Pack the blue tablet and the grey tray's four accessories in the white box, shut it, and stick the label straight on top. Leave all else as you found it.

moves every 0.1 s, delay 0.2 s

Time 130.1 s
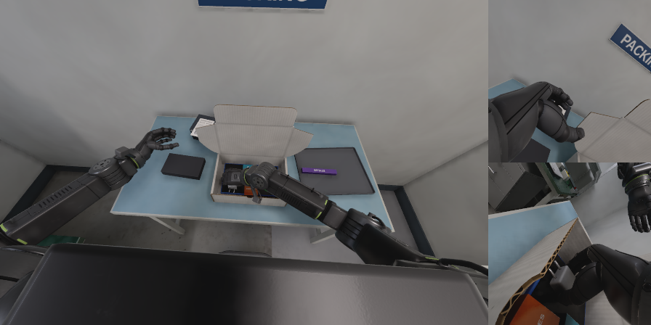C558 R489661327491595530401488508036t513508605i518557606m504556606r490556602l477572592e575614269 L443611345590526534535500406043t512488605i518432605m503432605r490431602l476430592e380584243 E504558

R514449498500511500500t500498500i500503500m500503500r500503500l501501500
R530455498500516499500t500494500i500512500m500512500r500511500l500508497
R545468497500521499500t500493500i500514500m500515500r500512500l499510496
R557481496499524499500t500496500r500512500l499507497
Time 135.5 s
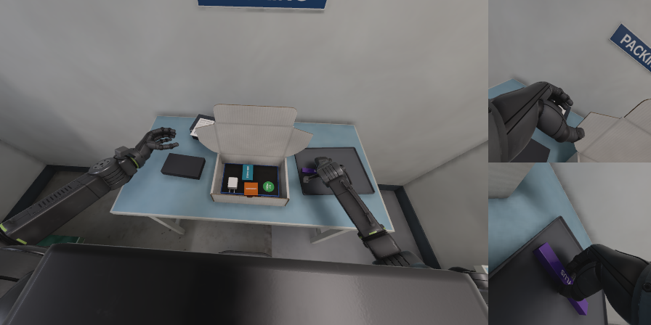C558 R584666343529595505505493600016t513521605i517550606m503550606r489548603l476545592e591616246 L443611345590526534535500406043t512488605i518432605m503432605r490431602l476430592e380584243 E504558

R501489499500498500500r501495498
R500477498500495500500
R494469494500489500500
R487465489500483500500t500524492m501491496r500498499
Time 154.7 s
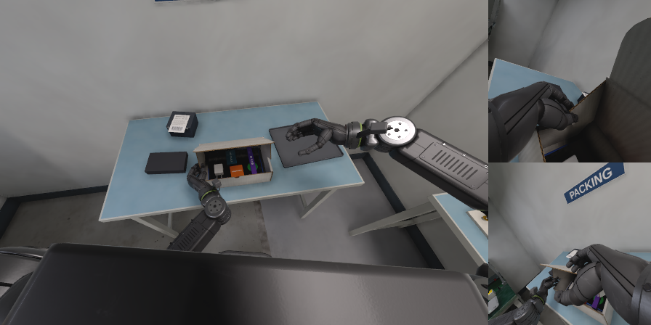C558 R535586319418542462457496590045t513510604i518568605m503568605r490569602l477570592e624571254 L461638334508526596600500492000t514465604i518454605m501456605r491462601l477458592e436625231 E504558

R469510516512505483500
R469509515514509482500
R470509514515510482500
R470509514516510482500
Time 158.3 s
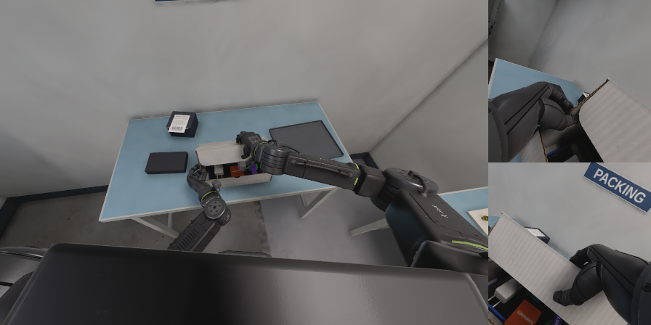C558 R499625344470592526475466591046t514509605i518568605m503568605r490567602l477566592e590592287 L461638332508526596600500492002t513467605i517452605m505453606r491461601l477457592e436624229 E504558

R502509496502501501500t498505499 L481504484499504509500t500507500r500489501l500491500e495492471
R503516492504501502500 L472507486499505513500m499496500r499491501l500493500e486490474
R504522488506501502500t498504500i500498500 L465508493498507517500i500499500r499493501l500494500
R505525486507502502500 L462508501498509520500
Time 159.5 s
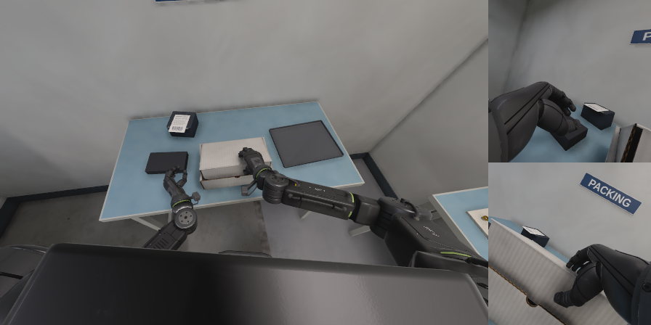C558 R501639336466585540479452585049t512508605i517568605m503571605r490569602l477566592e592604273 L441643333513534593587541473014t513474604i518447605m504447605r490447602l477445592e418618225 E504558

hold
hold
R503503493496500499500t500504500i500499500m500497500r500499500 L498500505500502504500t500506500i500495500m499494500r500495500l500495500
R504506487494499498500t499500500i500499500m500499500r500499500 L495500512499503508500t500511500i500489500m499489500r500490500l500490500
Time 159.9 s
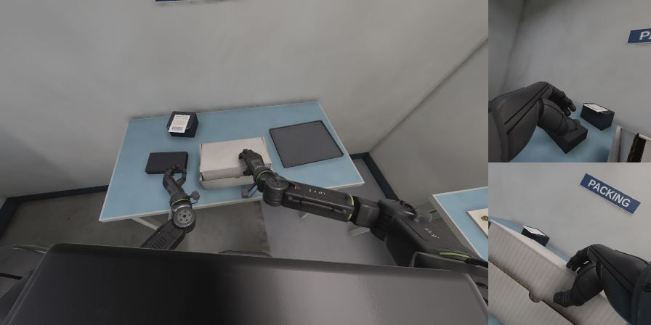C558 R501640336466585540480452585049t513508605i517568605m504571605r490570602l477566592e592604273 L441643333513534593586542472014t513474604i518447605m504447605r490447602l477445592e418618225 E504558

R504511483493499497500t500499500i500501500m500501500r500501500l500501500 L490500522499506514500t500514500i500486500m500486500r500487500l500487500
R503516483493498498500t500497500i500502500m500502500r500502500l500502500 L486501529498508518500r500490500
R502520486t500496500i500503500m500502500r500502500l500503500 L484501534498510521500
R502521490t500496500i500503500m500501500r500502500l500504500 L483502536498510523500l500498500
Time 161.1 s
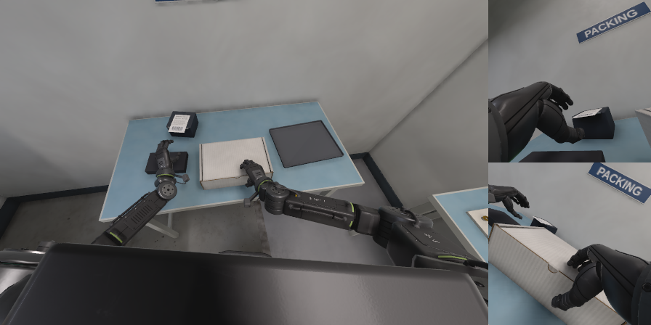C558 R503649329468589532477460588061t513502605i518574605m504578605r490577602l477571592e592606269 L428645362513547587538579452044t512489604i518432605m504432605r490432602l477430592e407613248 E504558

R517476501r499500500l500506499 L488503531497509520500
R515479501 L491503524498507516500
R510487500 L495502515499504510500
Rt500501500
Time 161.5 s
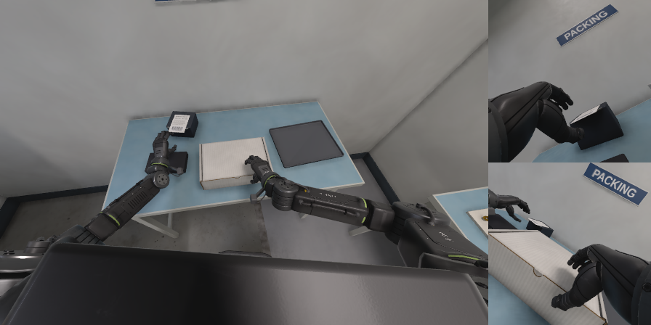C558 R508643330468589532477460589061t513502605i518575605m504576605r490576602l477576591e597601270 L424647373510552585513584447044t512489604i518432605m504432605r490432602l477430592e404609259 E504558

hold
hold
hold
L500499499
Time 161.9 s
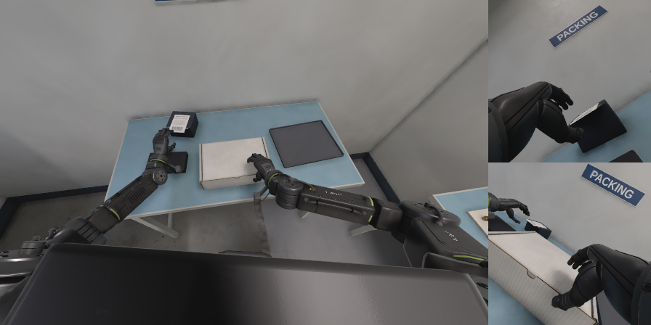C558 R510640330468589532477460589060t513503605i518576605m504576605r489576602l478574592e600599270 L423647376509553584506584447044t512489604i518432605m504432605r490432602l477430592e404608263 E504558

R500499500500500499500t500502500i500497500m500497500r500498500l499499500 L500499501500501501500t500497500i500503500m500503500r500503500l500501500
R501496503501497498500t500504500i500494500m500495500r500495500l499496500 L501503509500502504500t500494500i500505500m500505500r500505500l500504500
R501493507501493496500t500504500m500495500l499497500 L502506518499503507500i500505500m500505500r500505500
R501490513502488493500t500504500i500495500m500495500r500495500l500500499 L502507522499503508500t500495500i500505500m500505500r500505500l500503500
R501489518503484491500t500504500i500495500m500495500r500495500l500502498 L502506522499503507500t500496500i500505500m500505500r500505500l500503500
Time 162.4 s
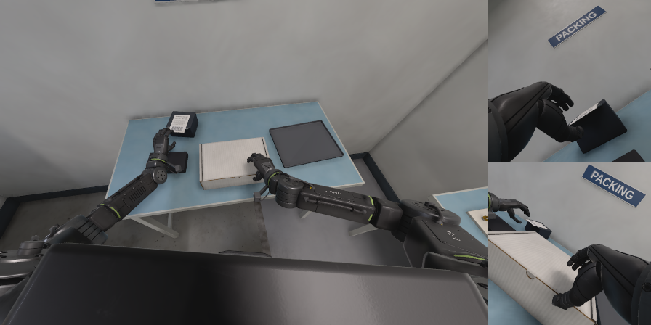C558 R510639331469590532474460588053t513506605i518571605m504572605r489572602l477569593e600598271 L423648378508553584503584447036t513485604i518436605m504436605r490436602l477433592e405607267 E504558

R501490522503481489500t500504500i500495500m500495500r500495500 L502504521t500496500i500505500m500505500r500505500l500504500
R501491525504479489500t500504500i500495500m500495500r500495500l499507498 L502502521500501503500t500496500i500505500m500505500r500505500
R501494527504478488500t500504500i500495500m500495500r500495500l499506499e498461534 L502501518500501502500t500496500i500505500m500505500r500505500l500504500
R501496529504478488500t500504500i500495500m500495500r500495500 L502500513t500496500i500505500m500505500r500505500l500504500
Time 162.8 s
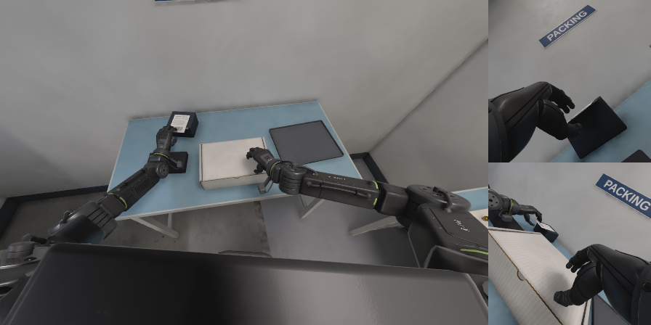C558 R510637337473592529453461579042t513510605i518565605m504566605r489566602l477571592e601590278 L423650385507554584497584446025t513480605i518442605m504442605r490442602l477437592e409606274 E504558

R502497530504479488500t500504500i500495500m500495500r500495500 L501500507t500496500i500505500m500505500r500505500l500504500
R501497529504479488500t500504500i500495500m500495500r500494500 Lt500496500i500505500m500505500r500505500l500505500
R501498529504479488500t500504500i500495500m500495500r500494500 Lt500496500i500506500m500505500r500505500l500505500
R501498529504479488500t500504500i500495500m500495500r500494500 Lt500495500i500506500m500505500r500505500l500506500
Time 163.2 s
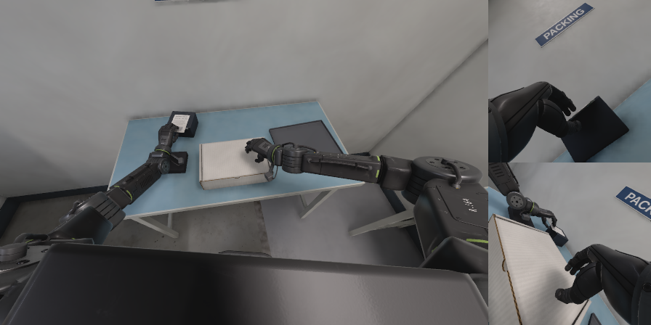C558 R510636346479594527431466564032t513515605i518559605m504560605r489560602l477575591e599577289 L424651389507554584495584446015t513476605i518448606m504448605r490449602l477442592e412606278 E504558

R502498530504479488500t500505500i500495500m500495500r500494500 Lt500495500i500506500m500506500r500506500l500506500
R503497529504480489500t500505500i500495500m500495500r500494500 Lt500495500i500506500m500506500r500506500l500506500
R503497525503483490500t500505500i500495500m500495500r500494500 Lt500495500i500501500m500502500l500506500
R503497520503487492500t500505500i500495500m500495500r500494500 Lt500495500i499500499m500500499l500506500
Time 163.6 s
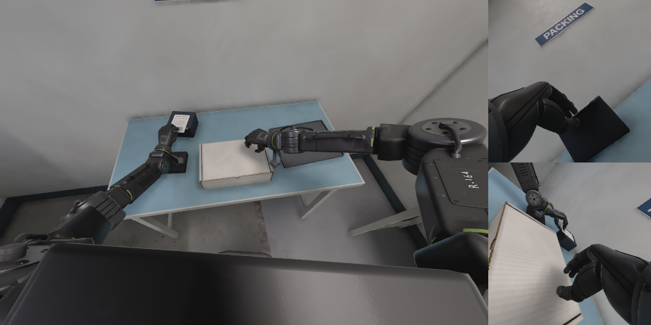C558 R510636354484595526416473547022t513519605i517554605m504554605r489553602l477575591e593565298 L423650389507554584495584446005t513471605i518454606m504453606r490454603l477448592e412606278 E504558

R502497513502492494500t500505500i500495500m500495500r500494500 Lt500494500i499500499l500505500
Rt500505500i500495500m500495500r500494500 Lt500494498i500507498m500503499r500502499l500506499
R501499502500498498500t499505500i500495500m500494500r500495500 L501499500t501491497i500509497m500505499r500503499l500506499
Rt499505500i500495500m500494500 Lt501491496
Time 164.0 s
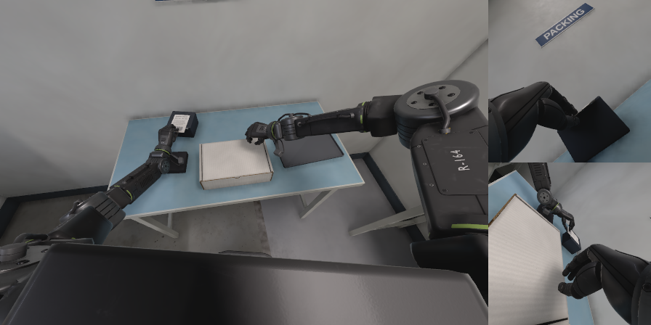C558 R511636361488596527408479534009t513526605i518547606m504548606r489545603l476575591e582552305 L424650389507554584495584446002t513469606i518455606m504454605r489456603l477456592e412606278 E504558

Rt500505500 Lt501490496m500503499l500502500
Rt500505500 Lt501489496
Rt500505500 Lt501488496i499508497
Rt500505500i500499500 Lt501487496m500503499
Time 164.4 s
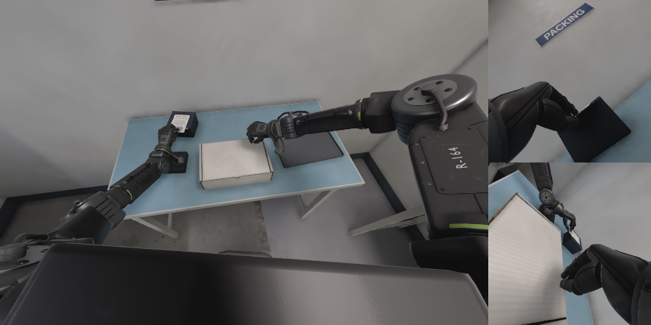C558 R511636361489596527408480533000t513531605i518543606m504542606r489542603l476575591e581551306 L423650389507554584495584446000t513469605i518457606m504456605r489458602l477460591e412606278 E504558

Rt501507497i500495498m500498498l500499500 L501499499t501486495i498509496m500504498r501502499
Rt501510496i499494498 L500491498
Rt501512495i499493497m500497498l500498500 L500481497t502485494i498511496m500505498
Rt501506498i499496499m500499500 L500470495e481495485
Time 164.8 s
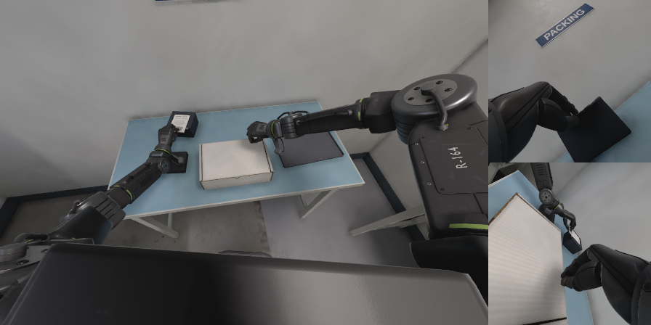C558 R511636361489596527408480533000t512535604i518542605m504541605r489542603l477574591e581551306 L424649389507554584495584446000t513467604i517457606m503456605r490458602l477460592e411606278 E504558

Rt501503499i500497499 L500461491t502485494i499512495r500503498e478495480
Rl500499500 L501454486500500500500t502484494i499512495m501505498r500502499e478496474
L506452483e484502471
L519458477501499500500t503483493i502514494m500505497e497512467
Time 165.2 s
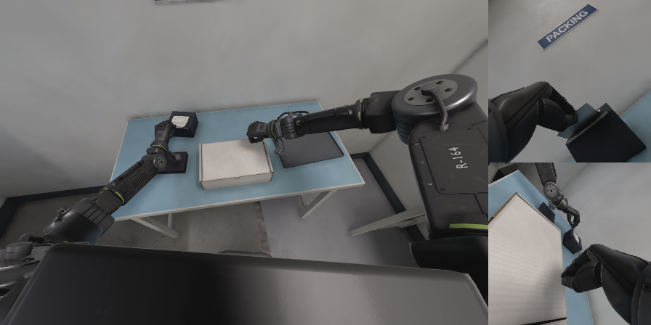C558 R511636361489596527408480533000t512535604i518543606m504541605r489542603l477572592e581551305 L423639387507555583495584446000t512465604i514457605m503457605r490460601l477460592e405605271 E504558

Rl500499500 L533467471503498500500t503482492i502515494e510522464
L547479465504496500500e521528465
L555488462504495500500
Rl500499500 L560494460504494500500t502481491m501507496
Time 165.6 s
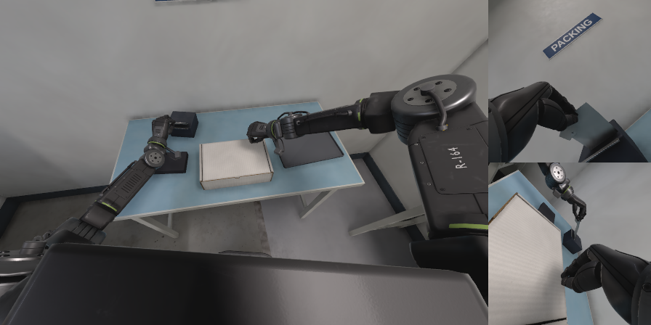C558 R511636361489596527408480533000t512535604i518543606m504541605r489542603l477571592e581551305 L431629379505553584496585447000t513465604i518458605m503457605r490460601l477460592e405610260 E504558

L562497460504494500500
L563499460504494501500
Rl500499500 L563499461504494500500
L563499461504495500500
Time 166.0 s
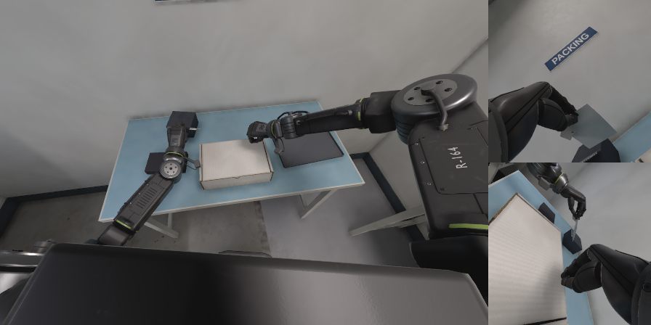C558 R511636361489596527408480533000t512535604i518543606m504541605r489542603l477570592e581551306 L450627367500550587500587450000t512465604i518459605m503457605r490460601l477460592e415618251 E504558

L563499460504495500500
Rl500499500 L563499460504495500500
L563499460503495500500e543511483
L563498461504495500500e538508491
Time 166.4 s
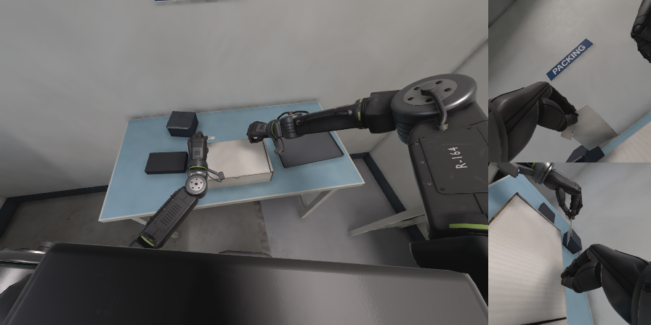C558 R511636361489596527408480533000t512535604i518543606m504541605r489542603l476569592e581551306 L469627355494546588502589454000t512465604i518459605m503457605r490460601l477460592e428623243 E504558

Rl500499500 L560500463503495500500e533505497
L549508469503496500500e527503501
Ri500497499 L536517477502497500500e521502502
Rl501499500 L521527486t504481491i498513494
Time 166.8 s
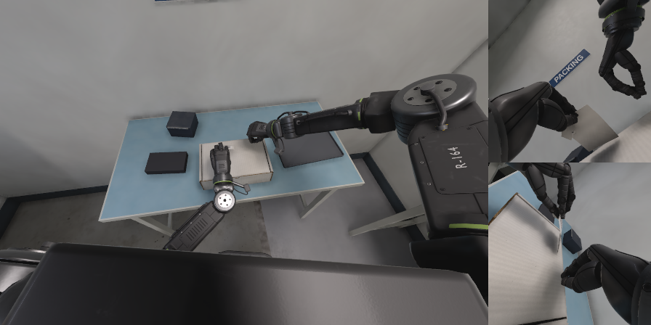C558 R511636361488596527408480533000t512535604i518543606m504541605r489542603l476568592e580551306 L488628343489543589505590457000t512465604i518459605m503457605r490460601l477460592e439626241 E504558

L511533492
L504534496
Rl500499500 L500531498
L499522499500500500500
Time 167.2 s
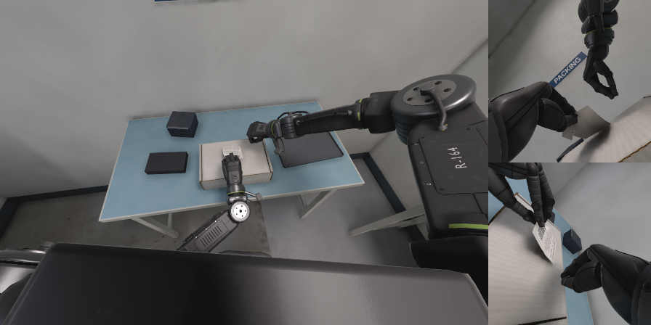C558 R511636361488596527408480533000t512535604i518542606m504541605r489542603l477567592e580551306 L493637340488542590506591458000t511466604i517459605m503457605r490460601l477460592e443626242 E504558

hold
Rl500499500
Lt505482492m501508496r500503499
hold
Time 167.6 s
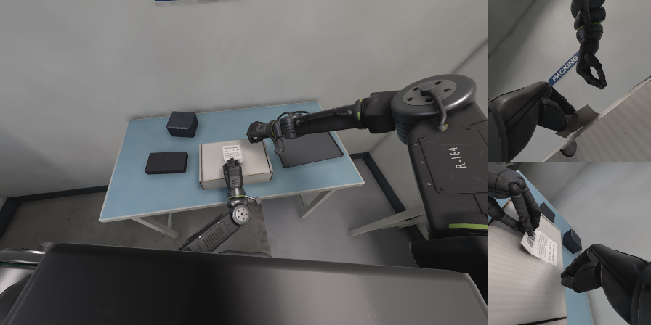C558 R511636361488596527408480533000t512535604i518542606m504541605r489542603l477566592e580551306 L493642340488542590505591458000t512465603i517458605m503457605r490459602l477460592e443626243 E504558

Rl500499500
hold
Lm502506496r501504498
Rl500499500 L499500500
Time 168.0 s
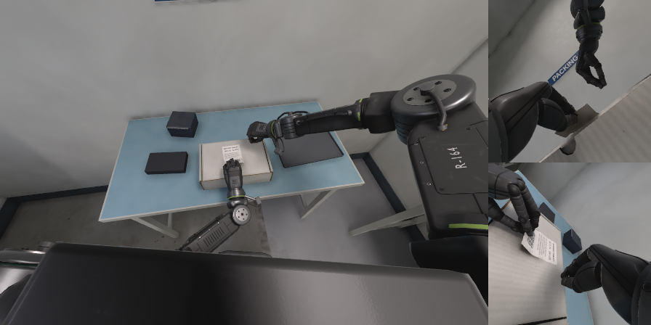C558 R511636361488596527408480533000t512535604i518542606m504541605r489542603l477565592e580551306 L493643340488542590505591458000t512466604i517458605m502458605r489459602l477460592e443626243 E504558

hold
hold
R491501498l500499500 L498500500500502500500
R480504497 L497500499500504500500
R466507495 L496500499500505500500
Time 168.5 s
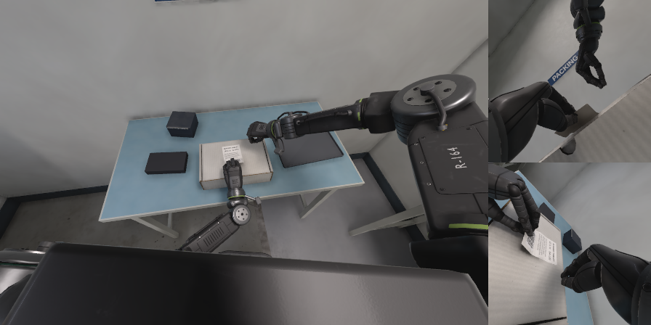C558 R511636361488596527408480533000t512535604i518542606m504541605r489542603l477564592e580551306 L493643340488542590505591458000t512466604i517458605m503457604r489460602l477460592e443626243 E504558

R457509494 L496500499500506500500
R455510493l500499500 L497500499
R459511493
R470513495 L499500499
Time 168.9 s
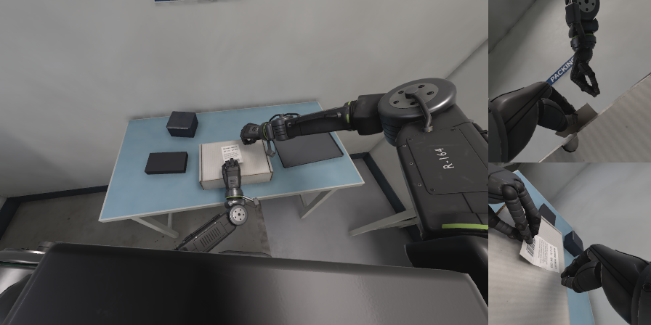C558 R501638360489596526408480533000t512535604i518542606m504541605r489542603l477564592e573555308 L492643340492542590503591458000t513466604i517458605m503458604r489461601l477460592e440626243 E504558

R482516497l500499500
R491517498
R496517498
R498512498l500499500 Lt503482492m500505498
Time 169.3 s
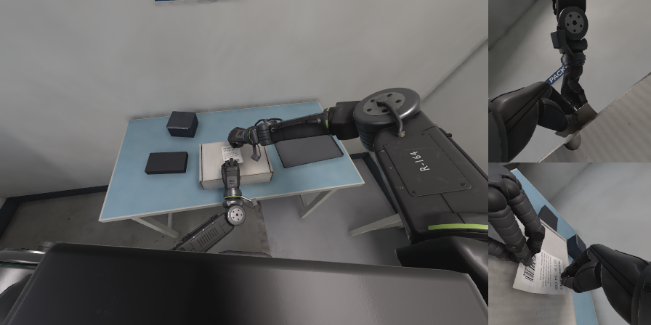C558 R492643359489596526408480533000t512535604i518542606m504541605r489542603l477563592e567561309 L492643340494542590502591458000t513466604i517458605m503458604r489461601l477460592e439626243 E504558

hold
Rt502511496i499493497m500497499
Rt503518492i498488495m500495497l500499500
Rt504520491i498487495m500494497l500498500
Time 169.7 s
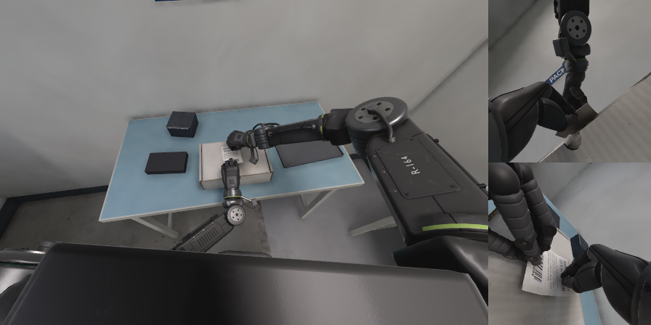C558 R491646359488596527408480533000t511536604i518542606m504541605r489542603l477562592e567563309 L492643340493542590502591458000t512466604i517458605m503458604r490461601l477460592e439626244 E504558

hold
Rm501495497 Lt502486495i500511496m501504498
Rt503509496i498494497m501497498 Lt501495499i500504499m500501500r500501500
Rt503508497i498496499 Lt500501500i499500500m500499500r500499500
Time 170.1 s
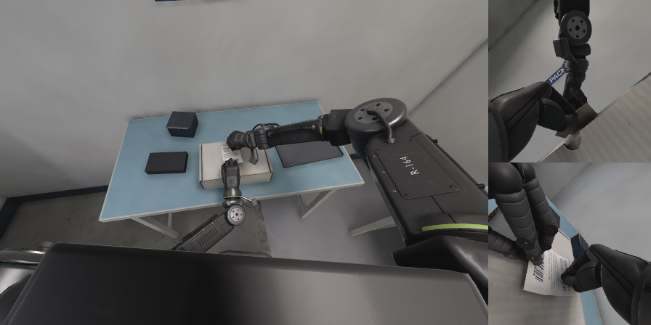C558 R491646360488596527408480533000t511539603i519539605m502541605r489542603l476560592e567564309 L492643340494542590502591458000t512466604i517458605m503458604r490461601l477460592e439626243 E504558

Rt503510496i498495498l500499500 Li499498501m500498500r500498500l500498500
Rt505517492i499490496m501494497 Lt500501499i500497500m500498499r500497500l500497500
Lt500502500i500495501m500497500r500497500l500496500
Rt505515493i499491496l501499500 Lt500506500i500492500m499493501r500492500l499492501
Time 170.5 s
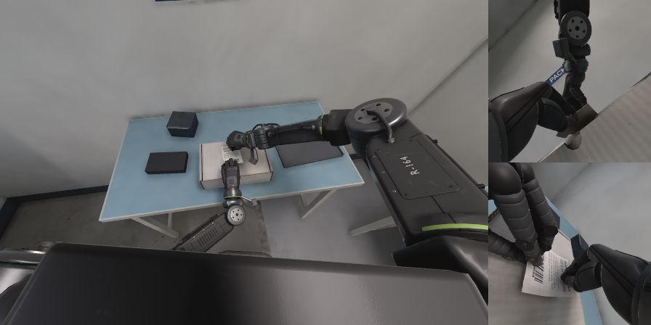C558 R491646359488596527408479533000t510539603i518540605m503542605r489542603l476559592e567564309 L492643340494542590502591458000t512468604i517457606m503457604r490460601l477460592e439626244 E504558

Rt505513494i499492496m502495497 Lt500508500i500490499m500492501r500490501l499490500
Rt504506497i500496498m501497498 Lt500509500i500491499r500491501l500493500
Rt502499500i501500500m501499499 Lt500507500i501495500m501497500r500494501l500495500
Rt502498500i502501500m500498499 Ll500496500
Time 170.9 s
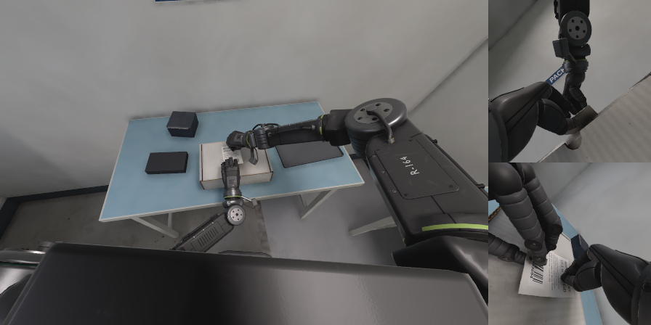C558 R491646359488596527408479533000t510540602i517539604m503543605r489542603l477559592e567564309 L492643340494542590502591458011t513474604i517450605m502449605r489451602l476450592e439626244 E504558

Rm500498500
hold
Ri500500501 Lt500499500
R501502499t501500500m500499499
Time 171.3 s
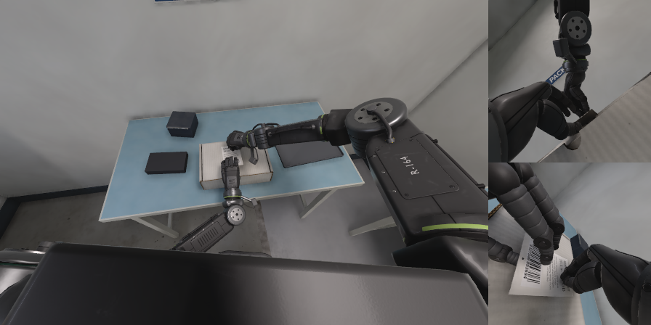C558 R491646359488596527408479533000t510538603i519540604m503543606r489542603l477558592e567563308 L492643340494542590502591458019t513479604i518447606m503448605r489447602l477446592e439626243 E504558

R501494499 Lt500498500
R501486498
R501481493 Lt500498500
R502483487t501500500
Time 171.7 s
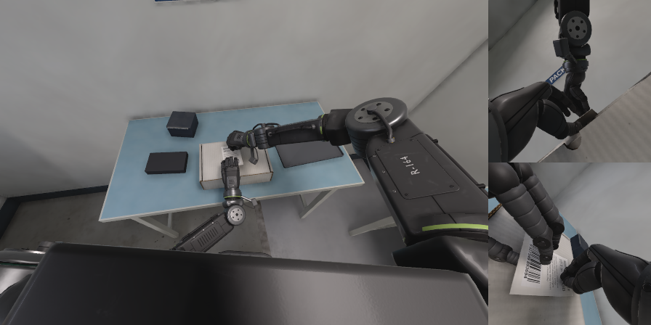C558 R491645359488596527408480533000t510537603i519541605m503542605r489542603l477558592e567562308 L492643340494542590502591458018t513478604i518447606m503448605r489447602l477445592e439626243 E504558

R503491481
R504500480 Lt499498500
R503508483
R502513489i501500501
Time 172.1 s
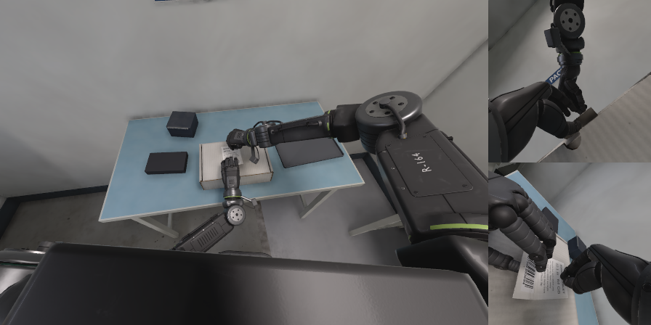C558 R491641355489596527408480533000t510537602i519541605m503542605r489542603l477558592e572561307 L492643340494542590502591458017t513477604i518447606m503448605r489447602l477445592e439626243 E504558

R501515494
R500514497 Li500501500
Lt500500501
R500505499i500501500 L500499497
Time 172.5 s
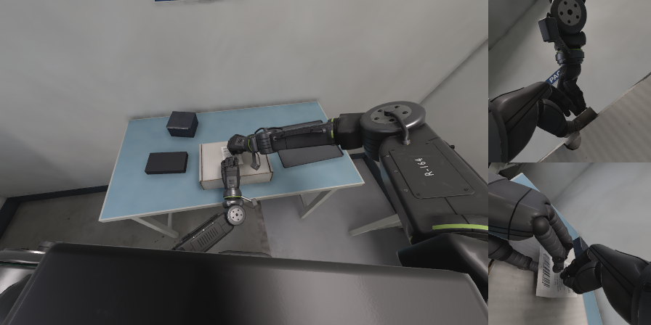C558 R492645352489596527408480533000t511537603i520541605m503542605r489542603l477558592e573566306 L492643340494542590502591458015t512475604i518447606m503448605r489447602l477445592e439626243 E504558

L501499490
L502498482
L504497475t500498499
Rt502508496i499498499m501496498 L505496471
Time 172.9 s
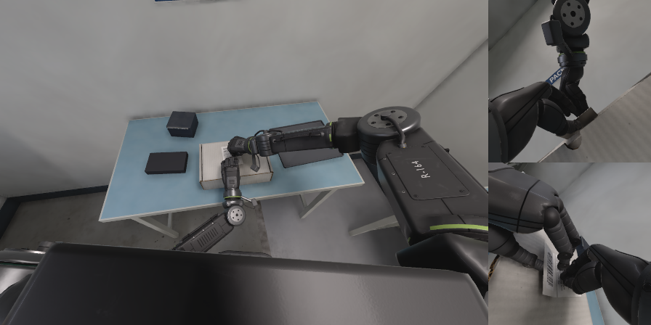C558 R492646352488596527408479533000t511537603i519539605m503542605r489542603l477558592e573566306 L492643339493542590502591458017t513478606i518448606m503448605r489447602l477445592e439626242 E504558

Rt503516493i499494497m501494497 L504496476t500497498
Rt504518492i498492496m501494497l500499500 L502498487
Lt500499500
R500502500i498496498
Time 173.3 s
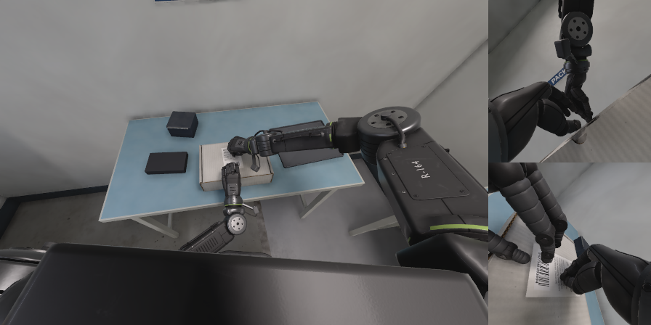C558 R492646353488596527408480533000t511539602i519537604m503542605r489542603l477558592e573567307 L493642332494542590502591458014t513475604i518448606m503448605r489447602l477445592e438626238 E504558

Rl500499500
Rt504515493i497496498m501493497
hold
Rt503512495i498497499m501494497
R501497500t502503499i501501501m500497498 L496496497e493499501
R501488500t501497501i502504502m500498499 L490489493e486498495
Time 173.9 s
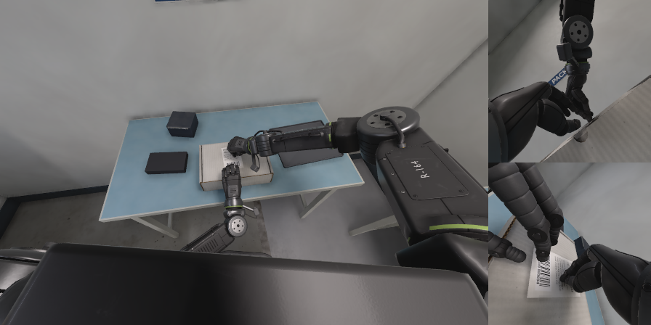C558 R492646352488596527408480533000t510540602i517536603m503543606r489542603l477557592e573567307 L493642331494542590502591458014t513474605i518448606m503448605r489447602l477445592e438625237 E504558

R500482494m500498499 L479482489
R500480484t501498500 L467477485
R501487474 L456474483
R502496467t500498500i501502501 L448473483
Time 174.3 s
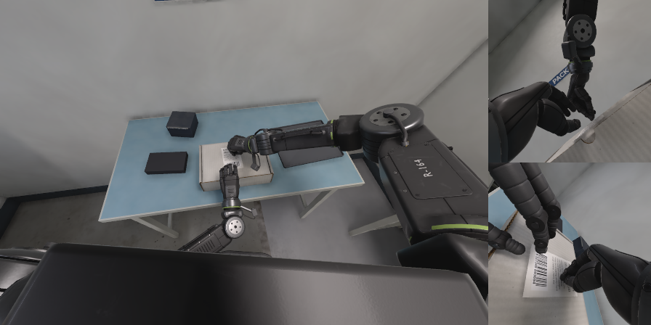C558 R492643351489596527408480533000t510539602i519538604m503543606r489542603l477557592e575563306 L490639329494543590502590457014t513474605i518448606m503448605r489447602l477445592e432624233 E504558

R502504470 L445474484
R501511479i501503501 L445475485
R501514488 L451478487e454474488
R500515494 L461482490
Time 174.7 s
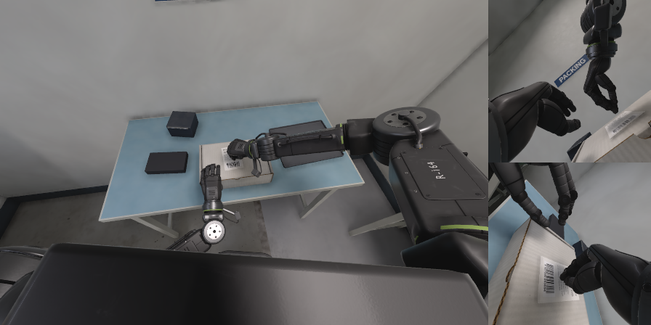C558 R493642343489596527408480533000t510539602i519538604m503543606r489542603l477557592e581567304 L474631324494543590502590457014t513474605i518448606m503448605r489447602l477445592e417618227 E504558

R500512497i501503501 L473487493
hold
L494496497
Ri502504501
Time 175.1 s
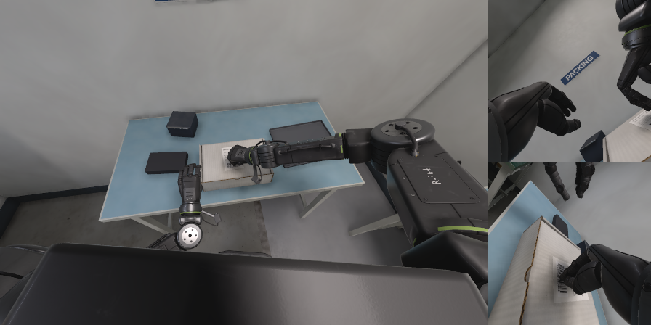C558 R493646341489596527408480533000t510539602i519538604m503543606r489542603l477557592e581571303 L462625321494543590502590457014t513474605i518448606m503448605r489447602l477445592e407612225 E504558

hold
Rt499498500
hold
hold
hold
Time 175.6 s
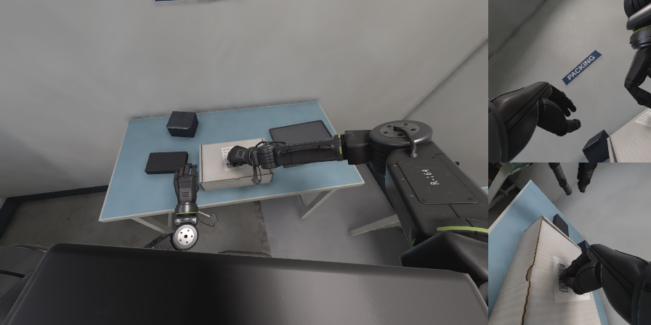C558 R493646341488596527408480533000t510538601i519538604m503543606r489542603l477557592e581571303 L461625321494542590502591458014t513474605i518448606m503448605r489447602l477445592e406611225 E504558

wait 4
R501491499t499495502i502508503m499503501r500504501l500502501 Lt500505500i500495500m500495501r500495500l500495500
R504481498t499479504i504520505m499515503r499516503l500510501 Lt500510500i500489500m500489501r500490500l500490500
R515472495t499463503i503541503m499535502r499531502l498522498e517474500 Lt500515500i500484500m500485500r500488500l500487500
R528469491t500461500i501535500m500537499r500533499l499521496e528469495 Lt500518500i500482500m500484500r500485500l500483500
R542470488t501473498i499523498m501526497r501523498l501515496e540469487 Lt500519500i500482500m500482500r500485501l500485498
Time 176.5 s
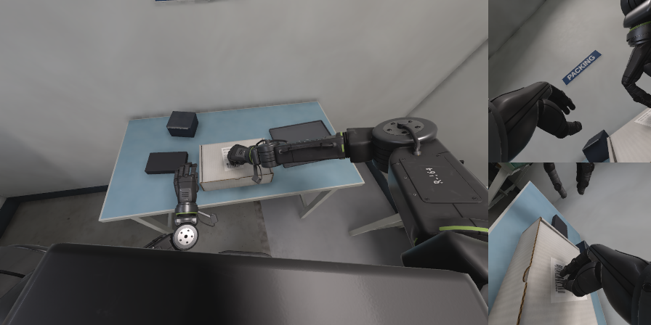C558 R493643341489596527408480533012t509527604i522550608m502552608r489551605l476564593e581570303 L461625321494542590502591458027t513481605i518441606m503440606r489440602l477439592e407611225 E504558

R551472485t502487498i497513497e545469481 Lt500517500i500484500m500484500r500484500l501487497
R556475484i497507499r501507498l501503499e548470475 Lr500487499l501492497
R558476484t502499500i497504499e546467472 Li500496499r500492499
R556478484t501500501 Ll499496498
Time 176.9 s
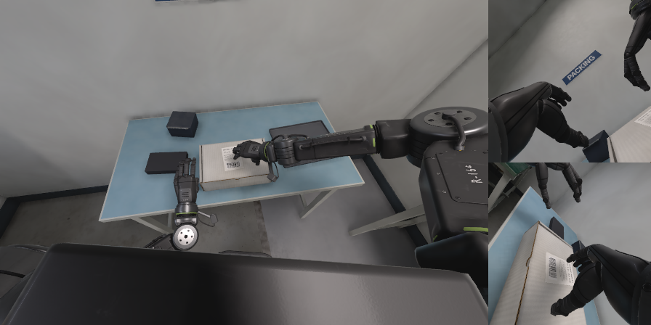C558 R508633337488596527408480533077t511494603i520583606m503584606r489581603l476583588e596558298 L460625321494542590502591458074t513504605i518416606m503418606r489419603l477420590e406611225 E504558

R553479484
R544482486i499500500m501500500
R534486489t501501500
R521491493t501501500
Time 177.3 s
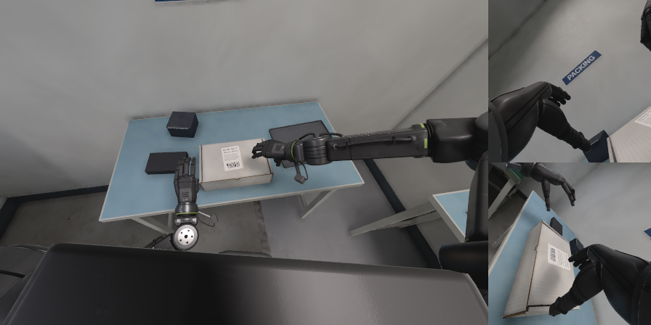C558 R525627332488596527408479533078t511494604i519584606m503584606r490584602l476584588e608549288 L460625321494542590502591458076t513505605i518416605m503417606r489416602l477416588e406611225 E504558

hold
R504498498
R501499499500500500500
hold
